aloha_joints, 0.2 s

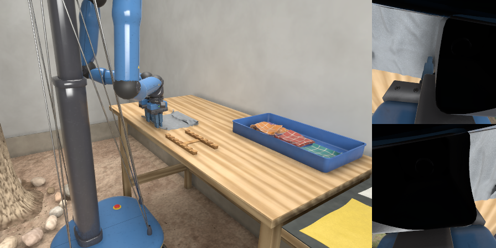R joints -44 -15 105 -2 -87 -49, 278 -37 13, 5 1 -100, 100 4 5, 10. L joints -36 -18 107 -2 -87 -54, 282 75 13, 5 0 -100, -100 0 -5, 10. Torso joints 770. Base. Camera -331 -1233 478, 52 79 -32, 84 -54 1
[-0.636, -0.321, 1.874, -0.032, -1.517, -0.937, 0.11, -0.761, -0.265, 1.830, -0.032, -1.525, -0.848, 0.11, 0.770, 0.000, 0.000, 0.000]

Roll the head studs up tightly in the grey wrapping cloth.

[-0.633, -0.317, 1.867, -0.040, -1.512, -0.939, 0.05, -0.755, -0.260, 1.826, -0.032, -1.525, -0.855, 0.06, 0.770, 0.000, 0.000, 0.000]
